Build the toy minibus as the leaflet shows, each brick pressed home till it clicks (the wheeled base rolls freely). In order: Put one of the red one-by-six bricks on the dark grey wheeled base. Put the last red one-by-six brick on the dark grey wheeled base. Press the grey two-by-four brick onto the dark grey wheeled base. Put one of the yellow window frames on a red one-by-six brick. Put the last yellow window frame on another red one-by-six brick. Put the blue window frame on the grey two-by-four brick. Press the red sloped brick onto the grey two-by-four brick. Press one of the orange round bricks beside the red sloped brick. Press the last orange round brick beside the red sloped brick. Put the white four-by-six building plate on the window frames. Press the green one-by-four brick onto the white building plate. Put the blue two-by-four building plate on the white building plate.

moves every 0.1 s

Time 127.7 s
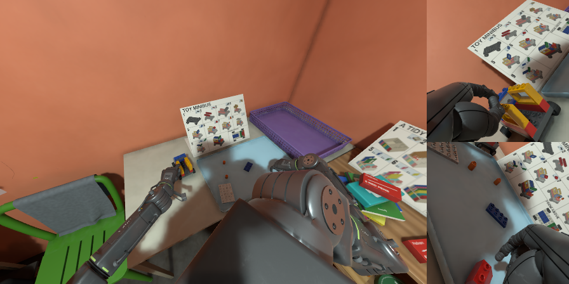C544 R585659355506599511422498563028t513511604i513567606m505537563r492534556l482533550e591603266 L458646344499588547502547412000t528434579i524408602m504466554r492468549l482469546e428605235 E450544

R498513500501501499500
R499509500
hold
hold
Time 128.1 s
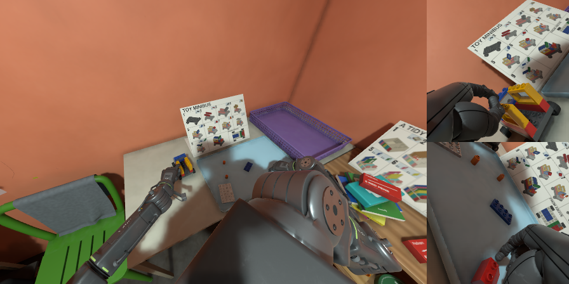C544 R585663356506599511422498563028t513511604i513567606m505537563r492534556l482533550e590604267 L458646344499588547502547412000t528434579i524408602m504466554r492468549l482469546e428605235 E450544

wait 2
Rt500503500i500497500
Rt500505500i500495500
Ri500495500
Rt500505500i500494500
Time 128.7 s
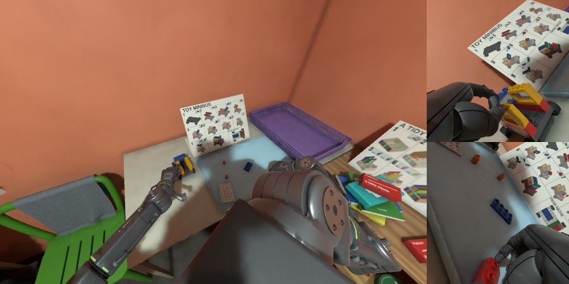C544 R585663356506599511423498563023t513515604i513564606m505537563r492534556l482533550e590604267 L458646344499588547502547412000t528434579i524408602m504466554r492468549l482469546e428605235 E450544

Rt500504500i500494500
Rt500504500i500494500
Rt500504500i500494500
Rt500502500i500496499
